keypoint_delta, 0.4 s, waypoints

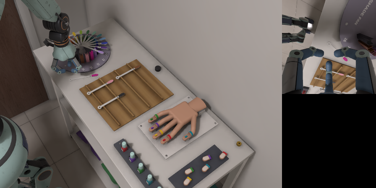R -304 963 929, 2 100 -2, 86 -1 51, 30, tips 0 -23 133, 20 11 132, -20 12 133. Base. Camera 1829, 0 77 64, 100 0 0

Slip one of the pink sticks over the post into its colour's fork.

R501514497490501508502501504t500500500i500500500m500500500 B500500500
